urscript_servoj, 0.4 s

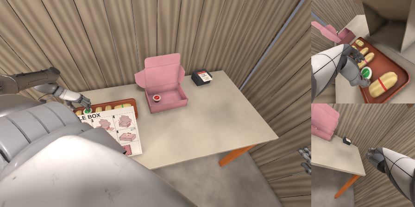R joints -8 35 -1 136 43 -61 -3, 497 -298 1041, 30 17 -94, 82 47 34, 36, tips 30 105 101, 29 152 109, 5 162 115, -19 157 105. L joints -28 75 -2 63 135 -64 -108, 207 740 877, 0 0 -100, -66 75 0, 69, tips 12 -9 134, 25 -94 136, 7 -93 136, -11 -95 131. Torso joints 890. Base. Head 39 52. Camera 111 49 1582, 48 39 -79, 63 -78 0
servoj([-0.1461, 0.6083, -0.0226, 2.3699, 0.7563, -1.0709, -0.0599]) # right
rq_move(167) # right
set_thumb([0.030, 0.105, 0.101]) # right
set_index([0.029, 0.152, 0.109]) # right
set_middle([0.005, 0.162, 0.115]) # right
set_ring([-0.019, 0.157, 0.105]) # right
servoj([-0.4833, 1.3112, -0.0431, 1.1075, 2.3513, -1.1172, -1.8898]) # left
rq_move(86) # left
set_thumb([0.012, -0.009, 0.134]) # left
set_index([0.025, -0.094, 0.136]) # left
set_middle([0.007, -0.093, 0.136]) # left
set_ring([-0.011, -0.095, 0.131]) # left
set_torso([0.890])
set_base([0.000, 0.000, 0.0000])
set_head([0.6839, 0.9043])

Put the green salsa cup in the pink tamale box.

servoj([-0.1471, 0.6080, -0.0225, 2.3703, 0.7561, -1.0704, -0.0603]) # right
rq_move(166) # right
set_thumb([0.030, 0.105, 0.100]) # right
set_index([0.029, 0.155, 0.105]) # right
set_middle([0.005, 0.166, 0.110]) # right
set_ring([-0.019, 0.156, 0.106]) # right
servoj([-0.2544, 1.2172, -0.1520, 0.8983, 2.2539, -1.1820, -1.9279]) # left
rq_move(85) # left
set_ring([-0.011, -0.094, 0.131]) # left
set_base([0.000, 0.000, -0.0003])
